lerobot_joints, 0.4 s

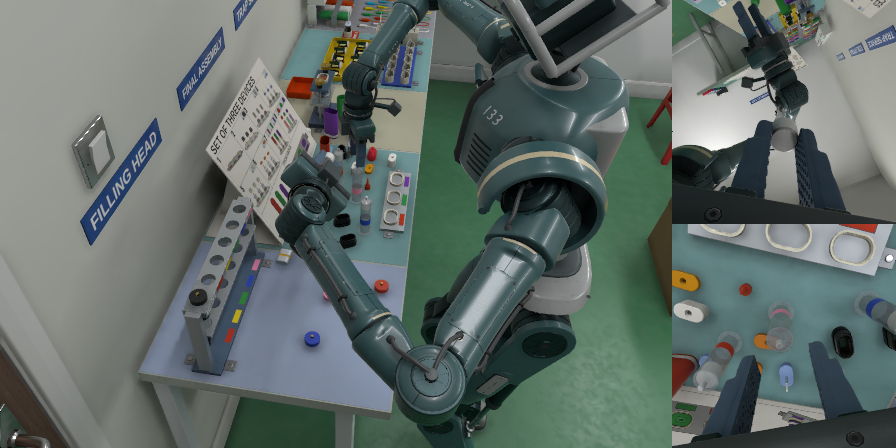R joints 107 54 -126 121 -92 67 -141, 376 -233 145, -1 0 -100, -42 91 0, 40. L joints 55 61 -52 117 138 -48 79, 395 80 358, -1 -98 -22, 75 -15 64, 20. Torso joints 452. Base. Camera 244 899 991, 12 -72 -69, -99 -16 0
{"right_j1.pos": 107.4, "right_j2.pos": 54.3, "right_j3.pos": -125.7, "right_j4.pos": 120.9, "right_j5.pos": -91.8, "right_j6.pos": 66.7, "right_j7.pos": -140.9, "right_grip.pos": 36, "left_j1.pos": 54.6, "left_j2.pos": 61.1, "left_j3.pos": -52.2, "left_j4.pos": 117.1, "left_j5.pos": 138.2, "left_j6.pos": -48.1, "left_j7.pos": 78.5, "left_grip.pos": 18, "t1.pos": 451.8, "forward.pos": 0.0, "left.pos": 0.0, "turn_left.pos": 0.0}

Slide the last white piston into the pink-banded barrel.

{"right_j1.pos": 98.6, "right_j2.pos": 53.9, "right_j3.pos": -124.9, "right_j4.pos": 118.3, "right_j5.pos": -99.1, "right_j6.pos": 63.1, "right_j7.pos": -140.0, "right_grip.pos": 36, "left_j1.pos": 54.9, "left_j2.pos": 61.1, "left_j3.pos": -52.1, "left_j4.pos": 117.1, "left_j5.pos": 138.3, "left_j6.pos": -48.2, "left_j7.pos": 78.9, "left_grip.pos": 11, "t1.pos": 450.0, "forward.pos": 0.0, "left.pos": -0.2, "turn_left.pos": 0.0}
